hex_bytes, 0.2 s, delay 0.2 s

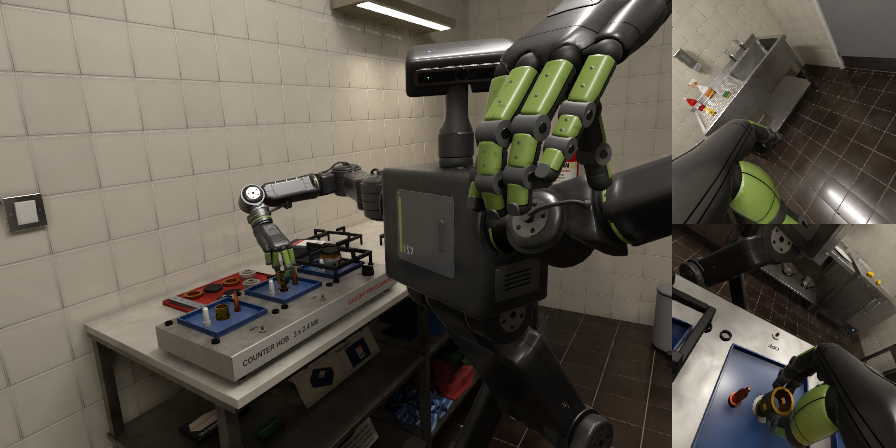R -167 371 1132, 1 100 0, 61 0 -79, 24, tips 15 26 124, 24 65 126, 7 65 125, -10 43 56, -22 41 51. L 146 48 311, 0 100 0, 89 0 46, 96, tips 15 12 123, 21 -106 124, 4 -106 125, -13 -107 122, -28 -104 102. Base. Camera 1350, -1 21 98, 100 6 0

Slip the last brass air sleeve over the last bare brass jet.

7FB804835800800800E7E800800800800800800800800800800800800800800800800800800800800800000800800800800800800800800800800800800800800800800800800
